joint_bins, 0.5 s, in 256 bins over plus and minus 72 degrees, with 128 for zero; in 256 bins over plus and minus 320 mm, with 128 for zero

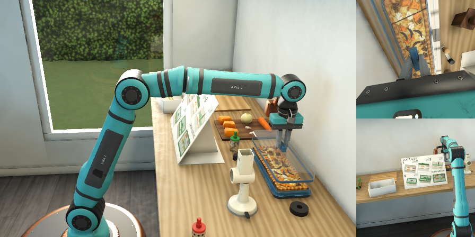R joints -29 18 76 0 87 -96, 745 370 130, 0 -1 -100, -83 -56 0, 18. Base. Camera 941 -797 761, -44 79 -43, 87 49 1

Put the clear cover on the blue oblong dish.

128 128 128 128 127 128 27 128 128 128
